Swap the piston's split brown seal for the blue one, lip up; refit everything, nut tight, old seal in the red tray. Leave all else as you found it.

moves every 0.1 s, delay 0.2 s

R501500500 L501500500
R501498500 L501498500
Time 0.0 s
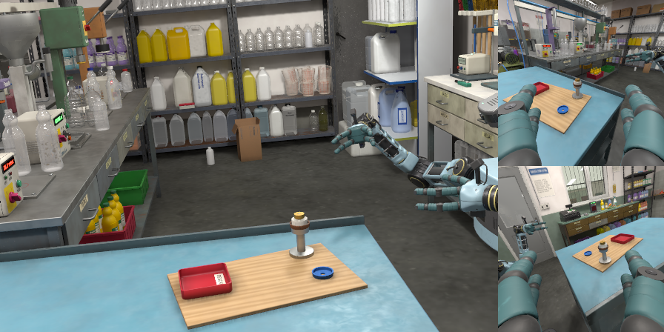C516 R582625746465507407409522536112t519434631i519566631m481566631r481434631e656675795 L602621592431507572573500569112t519566631i519434631m481434631r481566631e663690557

R501494500e500494500 L501494500e500494500
R501487500e500487500 L501487500e500487500
R502479500e500480500 L501480500e500480501
R502473500e499474500 L502473500e500474500
R501467500e499469500 L501467500e499468498
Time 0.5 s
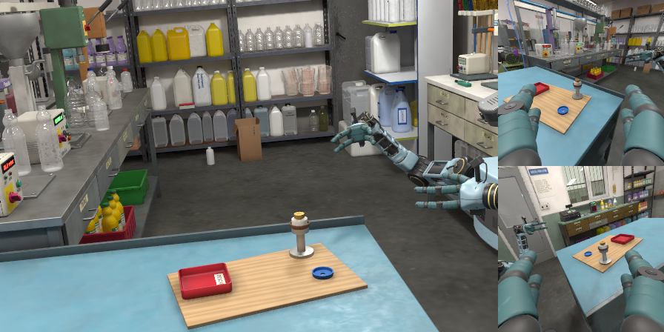C516 R582623746465507407409522536112t519434631i519566631m481566631r481434631e656671795 L602619592431507572573500569112t519566631i519434631m481434631r481566631e663686557

R501467500e499468500 L501467500e499468498
R501467500e499469501 L501468499e500468498
R501471499e500472500 L501471499e500472500
R501471499e500471500 L502471500e500471500
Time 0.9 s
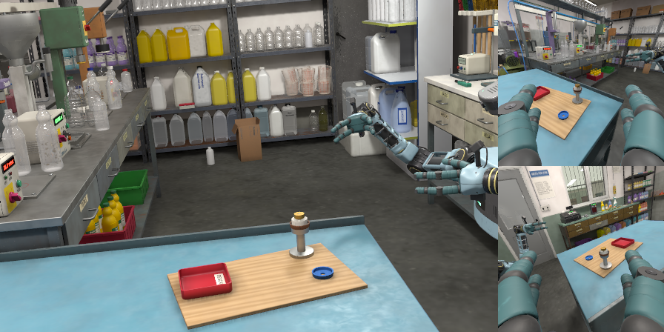C516 R582613746465507407409522536112t519434631i519566631m481566631r481434631e656661795 L602609592431507572573500569112t519566631i519434631m481434631r481566631e663676556

R501471500e500472500 L501471500e500472500
R501471500e499472500 L501471500e500472500
R501472500e500472500 L501471500e500472500
R501472500e500472500 L501472500e500473500
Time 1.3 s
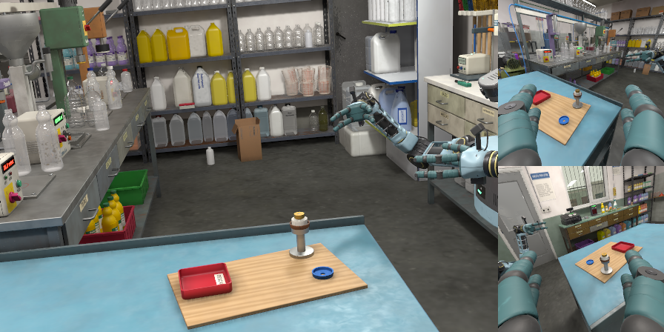C516 R582603746465507407409522536112t519434631i519566631m481566631r481434631e656651795 L602599592431507572573500569112t519566631i519434631m481434631r481566631e663666556

R502473500e500473500 L502473500e500474500
R502474500e500475500 L502474500e500475500
R502475500e500476500 L502475500e500476501
R501474500e500475500 L501475500e500475501
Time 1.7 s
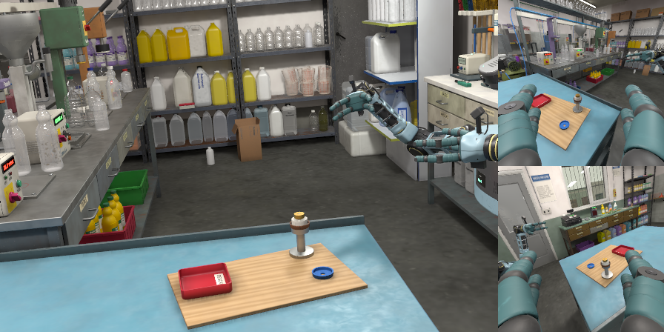C516 R582594746465507407409522536112t519434631i519566631m481566631r481434631e656642795 L602590592431507572573500569112t519566631i519434631m481434631r481566631e663657556

R501473500e499473500 L501473500e500474500
R501474499e500474500 L501474499e500474500
R501478499e501477499 L501478499e500478502
R502484500e501484499 L501485500e501485504
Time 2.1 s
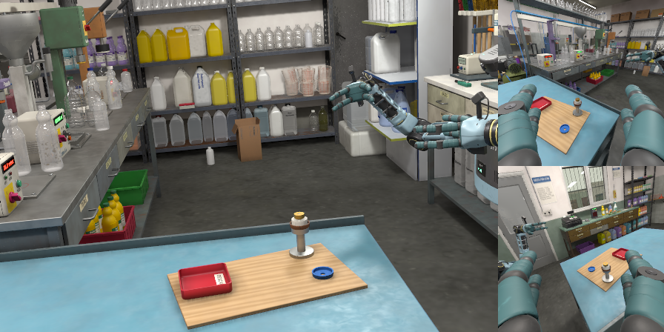C516 R582585746465507407409522536112t519434631i519566631m481566631r481434631e656634795 L602581592431507572573500569112t519566631i519434631m481434631r481566631e663649556

Re501491499 L501492500
hold
R501499500
hold
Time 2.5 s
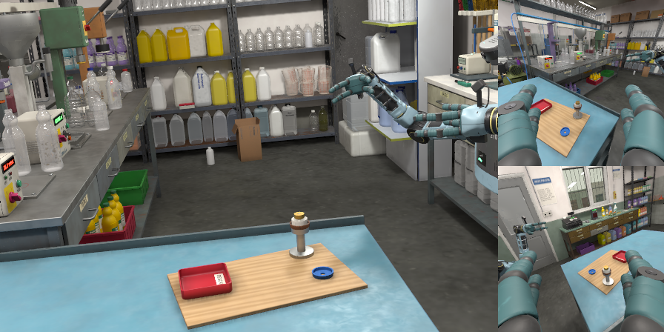C516 R582581746465507407409522536112t519434631i519566631m481566631r481434631e656630795 L602577592431507572573500569112t519566631i519434631m481434631r481566631e663645557

hold
hold
B504500499
B514499496
B527498492
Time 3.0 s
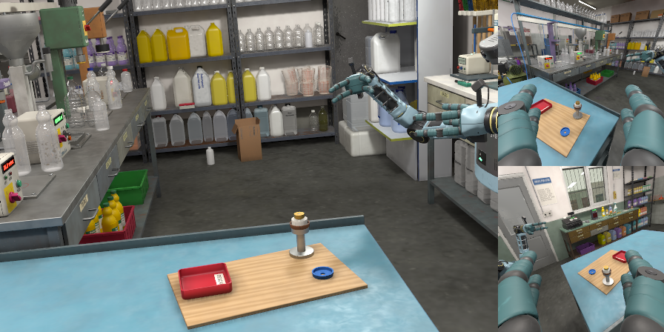C516 R582581746465507407409522536112t519434631i519566631m481566631r481434631e656630795 L602577592431507572573500569112t519566631i519434631m481434631r481566631e663645557

B538497488
B546496485
B551495484
B552495484
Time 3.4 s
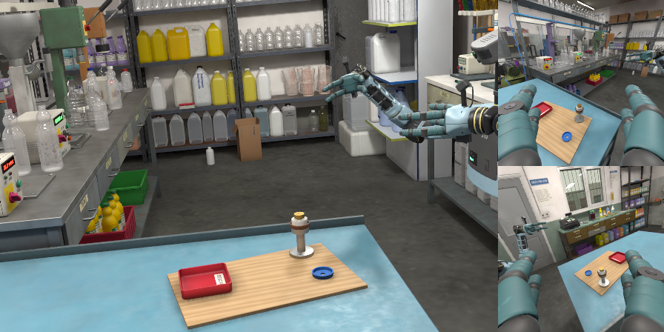C516 R571580749462507408410522539112t519434631i519566631m481566631r481434631e645630797 L587576595433507574574500567112t519566631i519434631m481434631r481566631e643645559

B549495485
B543496487
B535497489
B524498492
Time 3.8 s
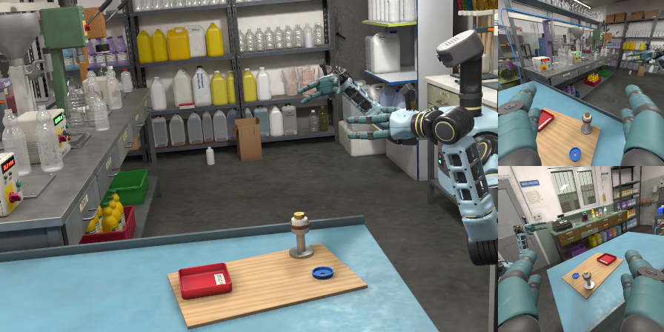C516 R551581756458507410412522543112t519434631i519566631m481566631r481434631e629630800 L560577602437507577578500563112t519566631i519434631m481434631r481566631e617645563

B512499496
hold
hold
hold
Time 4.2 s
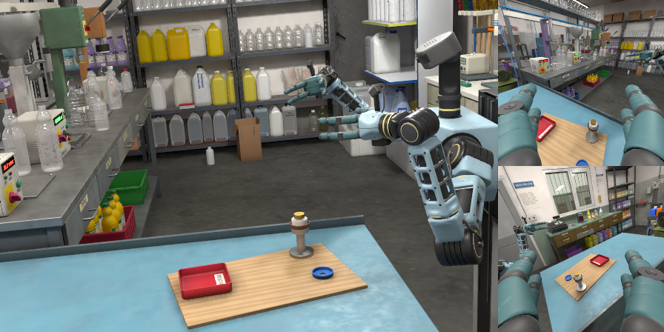C516 R544581760456507411413522545112t519434631i519566631m481566631r481434631e624630801 L550577605439507579579500561112t519566631i519434631m481434631r481566631e608645564

hold
hold
hold
hold
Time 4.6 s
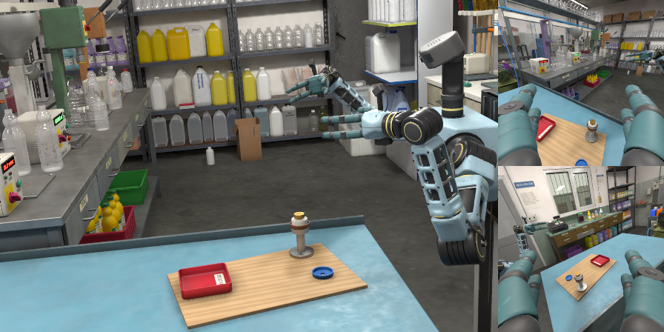C516 R545580759456507411413522545112t519434631i519566631m481566631r481434631e624629801 L551577605439507579579500562112t519566631i519434631m481434631r481566631e609645564

hold
hold
hold
R500503494501501497500t500502500i500498500m500498500r500502500 L497507505t500498500i500503500m500503500r500497500
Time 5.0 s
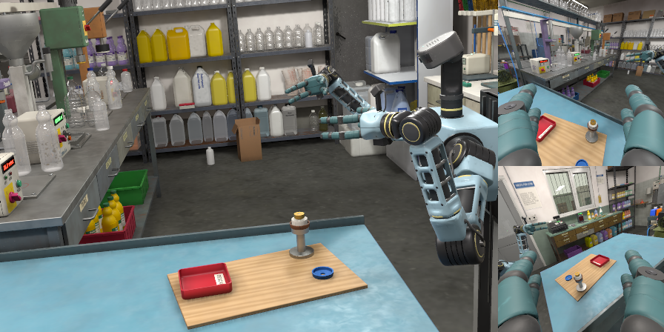C516 R545580759456507411413522545112t519434631i519566631m481566631r481434631e624630801 L551576605439507579579500562112t519566631i519434631m481434631r481566631e608645564

R499507487503502493500t500512500i500488500m500488500r500512500 L493515510499501500500t500488500i500512500m500512500r500488500
R497513478505504487500 L489524516t500488500i500512500m500512500r500488500
R494517471507506483500t500511500i500489500m500489500r500511500 L487530519499502499500t500489500i500511500m500511500r500489500
R493520466508507480500t500511499i500490499m500490499r500510499 L485534521499502499500t500489500i500511500m500511500r500489500
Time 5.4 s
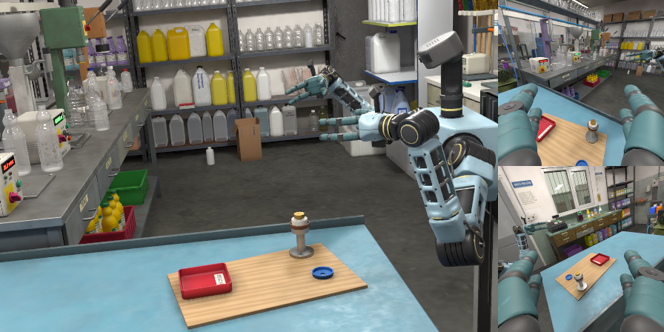C516 R545582757455511411415525546102t519441632i519560632m481560632r481440632e625628802 L549579607439508579579500561103t519559632i519440631m481440631r481560632e609648566

R493522465508507478500t500511500i500489500m500489500r500511500 L486536522499502499500t500492500i500507500m500507500r500493500
R494522465508507478500t500511500i500489500m500489500r500511500 L486536522499502499500t500490501i500516501m500516501r500484501
R493522465508508478500t500512500i500488500m500488500r500512500 L488537522t500497500i500503500m500503500r500497500
R493522464508508478500t500512500i500489500m500489500r500511500 L489537522498502499500i500501500m500501500
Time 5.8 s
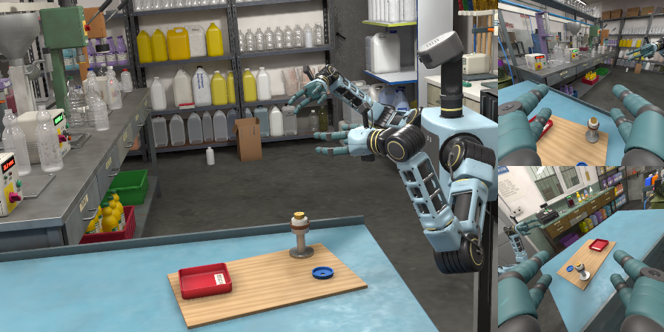C516 R542589746454529416426539555076t519455631i519547631m481547631r481453631e626620803 L544591614441509580580500559079t519547631i519452631m481452631r481548631e610656571

R493522463509508478500t500512500i500489500m500489500r500511500 L490538522t500483498i500524497m500524497r500477497
R493521463509508479500t500511500i500488500m500488500r500512500 L491539522498502499500t500500499i500500499m500500499r500500499
R492521463509509479500t500505500i500489500m500489500r500511500 L492539521
R492522462509510479500t500504500i500495500m500495500r500505500 L494539521498502499500
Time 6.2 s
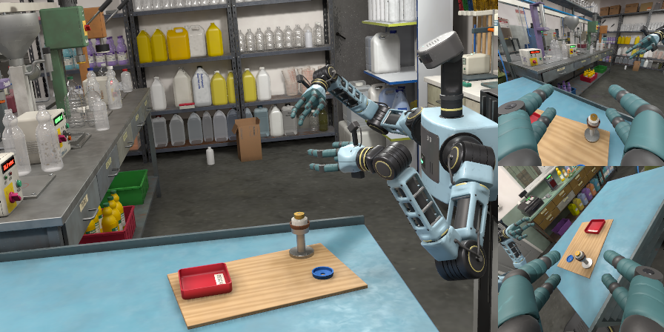C516 R540598734457549424443550565049t519469631i519534631m481534631r481466631e615620800 L540603621442511581581500558055t519536631i519465632m481465632r481535632e614662576

R492523462510510480500i500498499m500498499r500502499 L495540521
R492523461510511481500t500508498i500491497m500491497r500509497 L497540520498502499500
R492523461510512482500t500501500i500498500m500498500r500502500 L498540520499502499500e516516517
R492522462510513482500 L500540520499502499500e517515517
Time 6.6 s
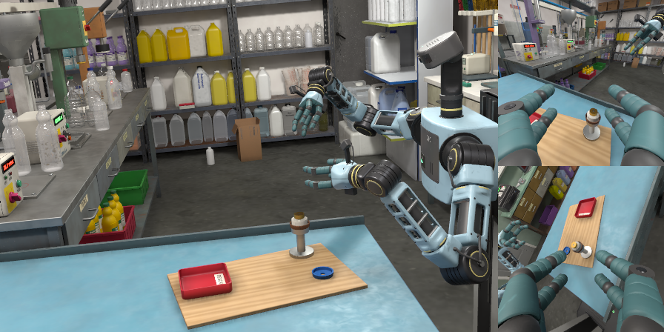C516 R537606722463566435463554576036t519475631i519527631m481527631r481473631e601618793 L537617628444512582583500556070t519544631i519457631m481457631r481543631e619668581

R492523462511514483500i500502501m500502501 L501541520499502499500e518514516
R492523463512515484500 L502541519498502499500e519511514
R493522463512515485500 L502541519498502499500e519510514
R493522463512516485500 L502541519498502499500
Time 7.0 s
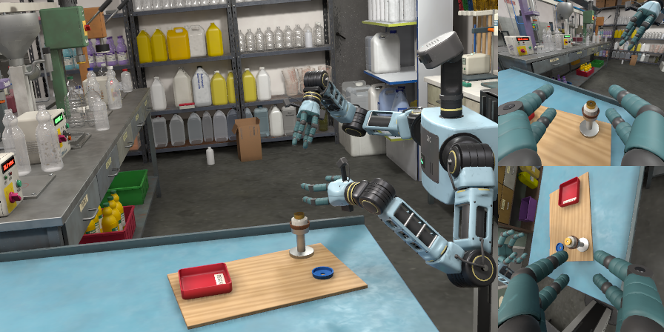C516 R534614710470581449486549586033t519475631i519525631m481525631r481475631e589615783 L536631635446514583584500554071t519544631i519457631m481457631r481543631e625673587

R493522463512516486500 L502541519
R492523463512516486500 L501542518499501499500
R492523463512516486500 L501542518499501499500
R492524463512516486500 L499542517499501499500
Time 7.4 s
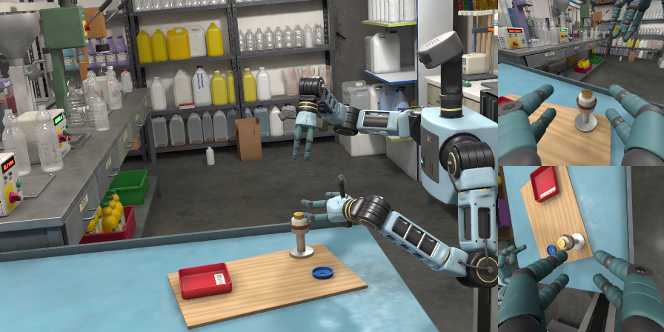C516 R531622698478591466509537593033t519475631i519525631m481525631r481475631e579611769 L536644641448516584585500553071t519544631i519457631m481457631r481543631e631676591

R492525462511517487500e483487449 L498541516499501499500
R492526461511518488500e486485446 L498537513
R491527460510519489500e490488444 L498530510
R491529459510519490500 L499519506
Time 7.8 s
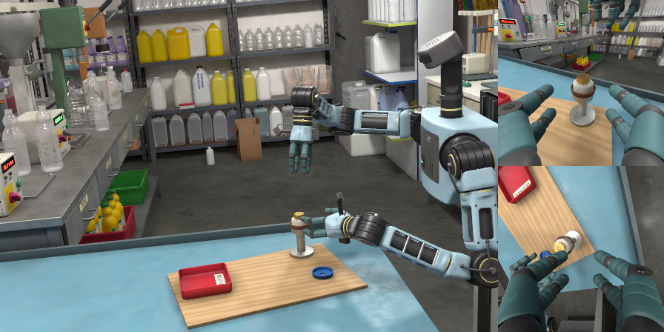C516 R529630685489598483532520593033t519475631i519525631m481525631r481475631e573606751 L536659647449517584585500552071t519544631i519457631m481457631r481543631e635677595

R491531459509520492500
R492527464507517494500
R494521472505514497500
R497513484 L501499501
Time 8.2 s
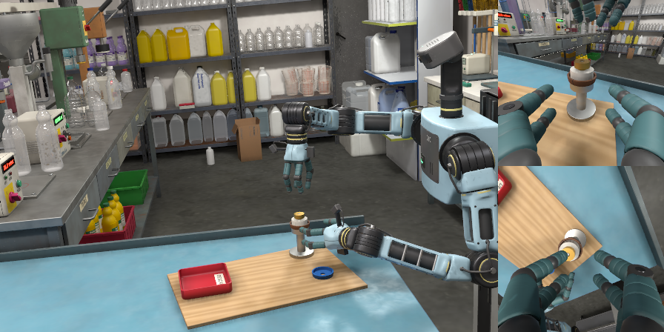C516 R526640672498600497553504585033t519475631i519525631m481525631r481475631e572605731 L535665649449517584586500552071t519544631i519457631m481457631r481543631e636678597

R500506493501504500500
hold
R501500501
hold
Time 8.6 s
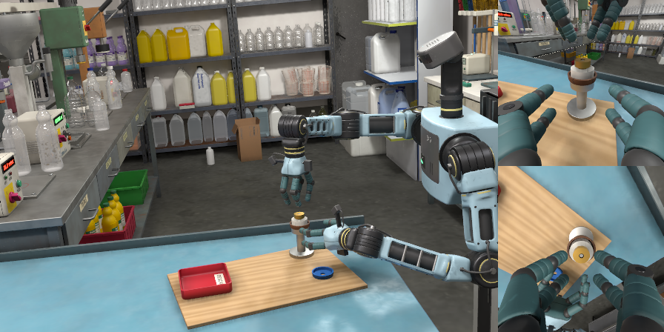C516 R524645666500600500561500579033t519475631i519525631m481525631r481475631e573605724 L535665649449517584585500552071t519544631i519457631m481457631r481543631e636678597

hold
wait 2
R502499502 L502498502
hold
hold
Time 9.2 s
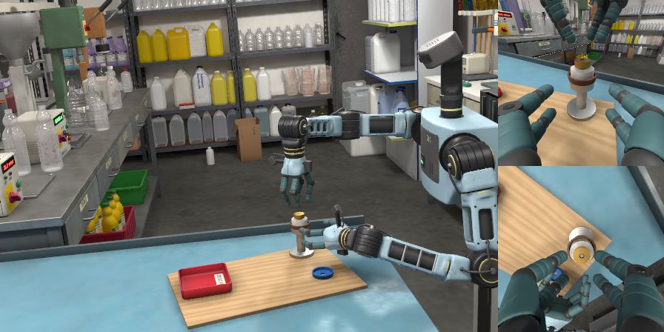C516 R524645666500600500561500579033t519475631i519525631m481525631r481475631e572605724 L535665649449517584585500552071t519544631i519457631m481457631r481543631e636678597

hold
R507507498t500497500i500502500m500503500r500498500 L498506507t500499500i500501500m500501500r500499500
R511514495 L493512515499501501500t500492500i500512500m500512500r500488500
R512520494t500498500i500502500m500502500 L488517524t500496500i500503500m500503500r500497500e487504515
R510522495 L485519530t500489500i500516499m500516499r500484499e484505518
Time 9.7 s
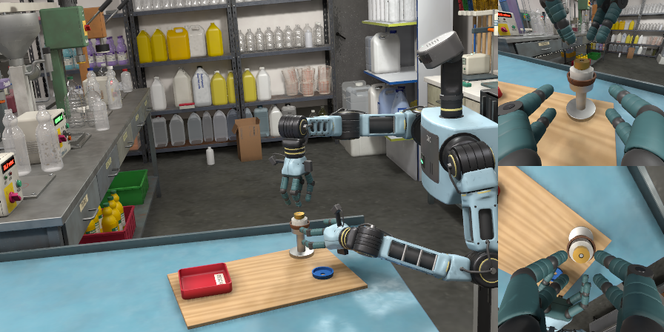C516 R525646666500600500561500579036t519474631i519526631m481526631r481474631e572606725 L534666650449517584585500552070t519543631i519457631m481457631r481543631e635678598

R507522497 L485516531t500501500i500497500m500497500r500503500e483504519
R504519498499504500500 L486510530t500495500i500505500m500505500r500495500
R500512497499523500500 L487505527t500495500i500505500m500505500r500495500
R496506496500545500500 L489503523t500495500i500505500m500505500r500495500
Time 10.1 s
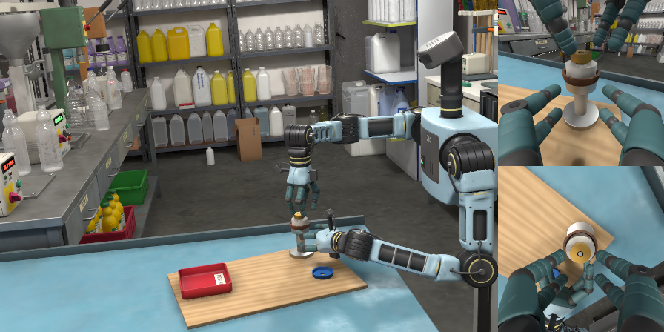C516 R528653664500600500561500579038t519473631i519527631m481527631r481473631e572610726 L529672659450517585586500551054t519536631i519466631m481466631r481534631e630679603

R493502496500561500500 L493501515t500495500i500505500m500505500r500495500
R492500497500568500500 Lt500501500i500501500m500505500r500495500
R491499499500570500500 Li500501500m500505500r500495500
R490499501500571500500 Lm500505500r500495500
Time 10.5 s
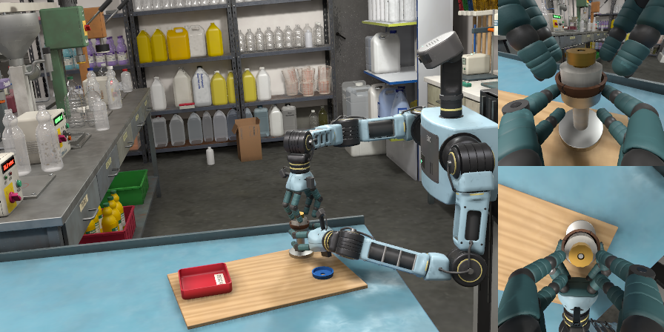C516 R526656663500600500592500540038t519473631i519527631m481527631r481473631e572611723 L525673665450517585586501551049t519532631i519467631m481471631r481529631e627680606

R490499504500571500500 Lm500505500r500495500
R491499505500571500500 Li500501500m500505500r500495500
R492499508500572500500 Lm500505500r500495500
R494499509500572500500 Lm500505500r500495500
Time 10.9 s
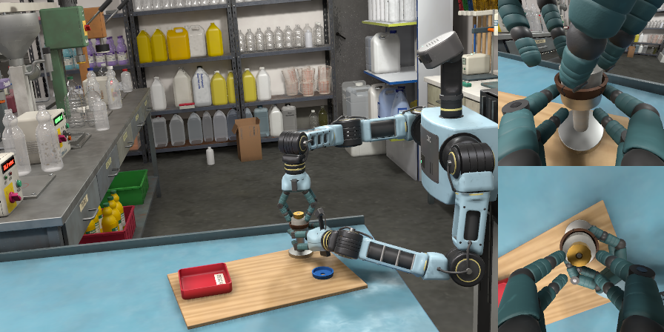C516 R523656663501600500592499461038t519473631i519527631m481527631r481473631e573610720 L525673666450517585586501551051t519534631i519467631m481476631r481524631e627680606

R496499511500572500500 Lm500505500r500495500
R498500512500571500500 Lm500505500r500495500
R500500512500571500500 Lm500501500r500499500
R502500512500567500500e497507511 Lt500490499i500516497m500514495r500486495
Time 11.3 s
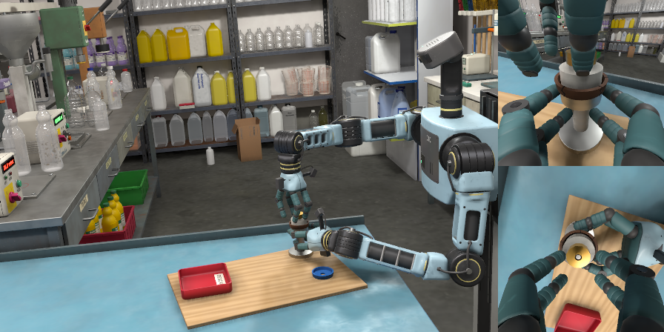C516 R520655665500600500534500406038t519473631i519527631m481527631r481473631e573610721 L525673666450517585586501551051t519534631i519467631m481481631r481519631e627680606

R502499509500549500500 Lt500480495i500531490m500528486r500472486
Lt500473491i500540483m500536478r500464478
R502499502500511500500 Li500539484m500535479r500465479
Lt500475492r500466480
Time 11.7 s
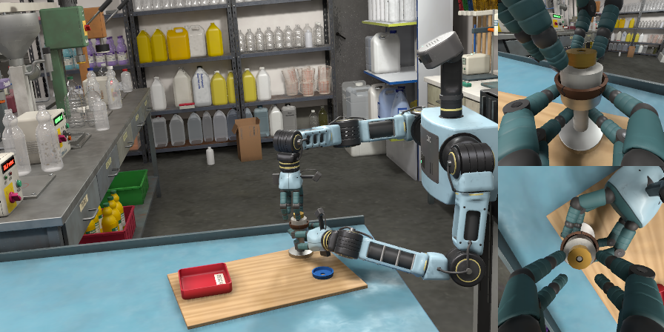C516 R520656669500600500467500406038t519473631i519527631m481527631r481473631e572612724 L525673666450517585586501551046t519531631i519469631m481483631r481517631e627680606

hold
hold
hold
R500500500500488500500 Lt500473491i500543481m500538476r500463477
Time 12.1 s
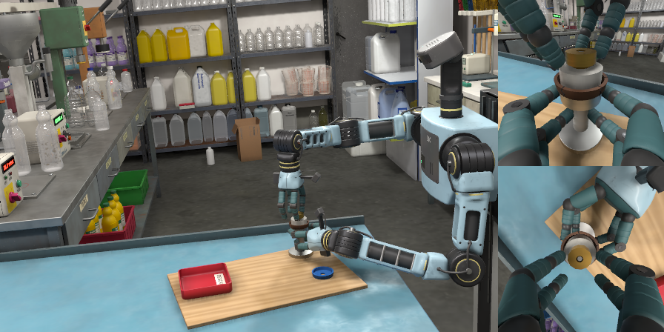C516 R520656669500600500462500408038t519473631i519527631m481527631r481473631e572612724 L525673666450518585586501551046t519531630i519469631m481483631r481516630e627680606

R499500499500478500500t500506500i500494500m500494500r500506500 Lt500472490i500544479m500539475r500463476
R499500499500478500500t500504499i500496499m500496499r500505499 Lm500539474
Rt500512496i500482494m500482494r500519494
Rt500505500i500495500m500495500r500505500
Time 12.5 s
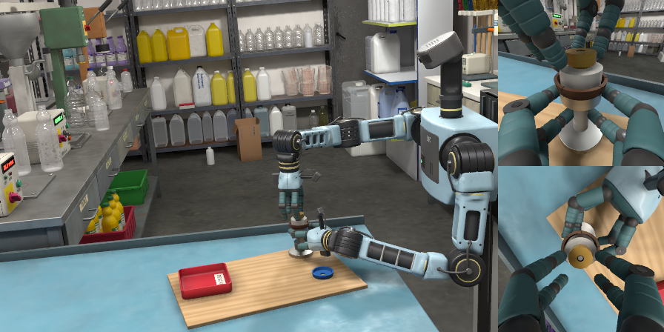C516 R520656668501600500478500402031t519476631i519524631m481524631r481476631e572612723 L525673666450518585586501551046t519531630i519469631m481484631r481516630e627680606

R501499501500498501500t500498501i500502501r500503501
R501499500500496501500m500501502r500499502
R501499499500491500500t500506498i500490497m500493498r500507498
R501499498500485500500t500519493i500473489m500476489r500524489
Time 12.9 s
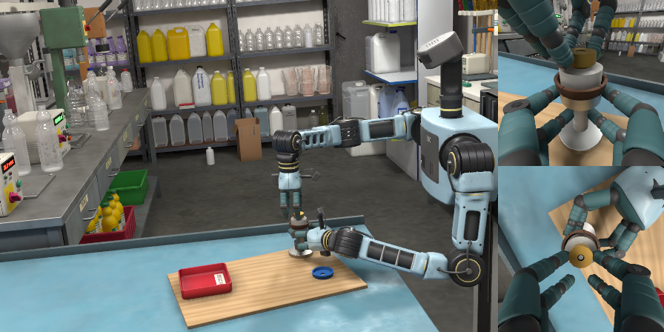C516 R520656668500600500484500401029t519477631i519522631m481518630r481483631e572611723 L525673666450518585586501551046t519531630i519469631m481484630r481516630e627680606

R501499498500480500500t500528487i500461478m500465478r500535477
R502499497500474500500t500528486i500461476m500469479r500531478
R502499496500469500500t500528486i500460475m500474482r500526481
R503499495500465500500r500526482
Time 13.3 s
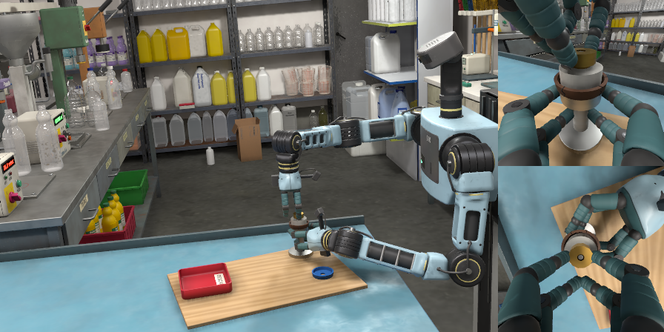C516 R519656667500600500505500400022t519481630i519519630m481505626r481496626e573611722 L525673666449518584586501551045t519531630i519469631m481484630r481516630e627680606

R504499495500463500500
R504499495500462500500
R505499496500462500500
R505499496500462500500
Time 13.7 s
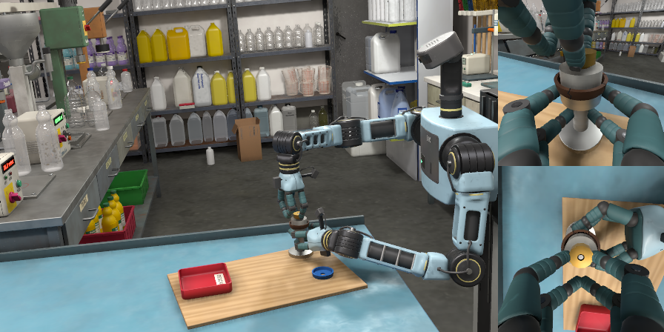C516 R520656665500600500544500410022t519481630i519519630m481505626r481496626e573611720 L525673666449518584586501551045t519531630i519469631m481484630r481516630e627680606

R506499497500464500500
R505499498500474500500
hold
R502499500
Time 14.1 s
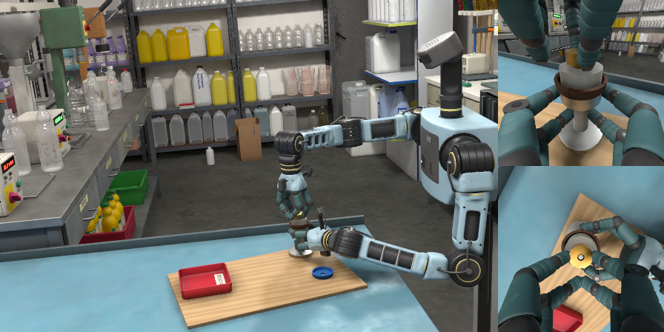C516 R521656664500600500576500435022t519481630i519519630m481505626r481496626e573610720 L525673666450518584586501551045t519531630i519469631m481484630r481516630e627680606

hold
hold
hold
R505499499500477501500t499523491i501465481m500480488r500520487
R508499498500454501500t499520492i501469485m500484491r500516490
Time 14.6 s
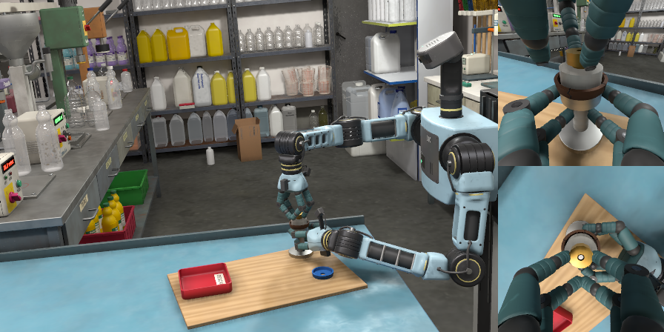C516 R521656664500600500579500438022t519481630i519519630m481505626r481496626e573610719 L525673666450518584586501551045t519531630i519469631m481484630r481516630e627680606

R511499498500437500500t499517494i501473488m500487494r500513493
R512499499500431500500t500516494i501475489m500489494r500511494
R513499501500429500500t500515495i501477490m500490495r500509495
R513499503500428500500t500514496i501478491m500491496r500508496
